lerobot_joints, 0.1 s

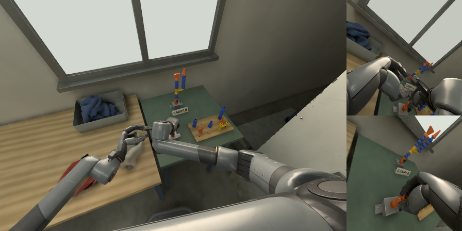R joints 28 22 -63 88 -7 -90 95, 545 -80 884, 4 -12 -99, 86 -50 10, 15, tips 16 31 123, 25 61 124, 6 64 125, -13 41 62. L joints -6 45 -28 108 -163 -3 -78, 488 68 995, 34 -92 -18, -94 -35 0, 33, tips 17 -22 124, 26 -72 125, 6 -72 125, -13 -40 67. Torso joints 793. Base. Head -10 51. Camera 125 -13 1542, 62 -11 -78, -17 -98 0
{"right_j1.pos": 28.2, "right_j2.pos": 21.6, "right_j3.pos": -62.8, "right_j4.pos": 88.2, "right_j5.pos": -7.3, "right_j6.pos": -90.3, "right_j7.pos": 95.0, "right_grip.pos": 16, "right_thumb_x.pos": 16.4, "right_thumb_y.pos": 30.9, "right_thumb_z.pos": 123.2, "right_index_x.pos": 24.8, "right_index_y.pos": 61.2, "right_index_z.pos": 124.2, "right_middle_x.pos": 5.6, "right_middle_y.pos": 63.9, "right_middle_z.pos": 125.1, "right_ring_x.pos": -13.2, "right_ring_y.pos": 40.6, "right_ring_z.pos": 62.0, "left_j1.pos": -6.2, "left_j2.pos": 45.0, "left_j3.pos": -28.4, "left_j4.pos": 108.0, "left_j5.pos": -162.6, "left_j6.pos": -2.8, "left_j7.pos": -78.0, "left_grip.pos": 34, "left_thumb_x.pos": 16.5, "left_thumb_y.pos": -22.3, "left_thumb_z.pos": 124.0, "left_index_x.pos": 25.8, "left_index_y.pos": -71.9, "left_index_z.pos": 124.6, "left_middle_x.pos": 5.6, "left_middle_y.pos": -71.8, "left_middle_z.pos": 124.5, "left_ring_x.pos": -13.1, "left_ring_y.pos": -40.2, "left_ring_z.pos": 66.7, "t1.pos": 793.1, "forward.pos": 0.0, "left.pos": 0.0, "turn_left.pos": 0.0, "pan.pos": -10.0, "tilt.pos": 50.9}

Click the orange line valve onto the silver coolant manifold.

{"right_j1.pos": 28.1, "right_j2.pos": 21.7, "right_j3.pos": -62.8, "right_j4.pos": 88.3, "right_j5.pos": -7.2, "right_j6.pos": -90.4, "right_j7.pos": 94.9, "right_grip.pos": 37, "right_thumb_x.pos": 16.4, "right_thumb_y.pos": 19.2, "right_thumb_z.pos": 123.3, "right_index_x.pos": 25.8, "right_index_y.pos": 73.4, "right_index_z.pos": 124.2, "right_middle_x.pos": 5.6, "right_middle_y.pos": 74.1, "right_middle_z.pos": 124.1, "right_ring_x.pos": -13.2, "right_ring_y.pos": 40.6, "right_ring_z.pos": 65.0, "left_j1.pos": -6.2, "left_j2.pos": 45.0, "left_j3.pos": -28.4, "left_j4.pos": 108.0, "left_j5.pos": -162.6, "left_j6.pos": -2.8, "left_j7.pos": -78.0, "left_grip.pos": 35, "left_thumb_x.pos": 16.5, "left_thumb_y.pos": -22.0, "left_thumb_z.pos": 124.0, "left_index_x.pos": 25.3, "left_index_y.pos": -72.1, "left_index_z.pos": 124.6, "left_middle_x.pos": 5.6, "left_middle_y.pos": -71.8, "left_middle_z.pos": 124.9, "left_ring_x.pos": -13.1, "left_ring_y.pos": -40.2, "left_ring_z.pos": 66.8, "t1.pos": 793.0, "forward.pos": 0.0, "left.pos": 0.0, "turn_left.pos": 0.0, "pan.pos": -10.2, "tilt.pos": 50.9}
